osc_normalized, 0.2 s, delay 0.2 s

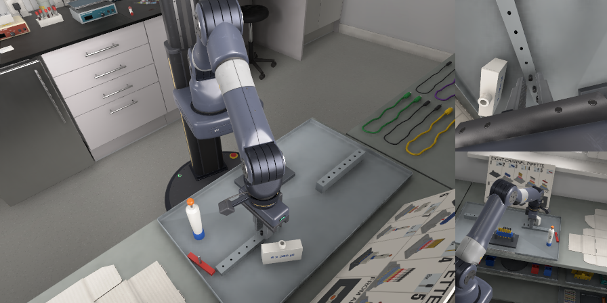R 635 -97 38, 0 0 -100, -97 -26 0, 20. Base. Camera 990 -292 669, -69 25 -68, 41 91 -8

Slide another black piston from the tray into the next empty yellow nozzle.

[0.000, 0.001, 0.000, -0.014, 0.001, 0.000, 1.00, 0.000, 0.000, 0.000]
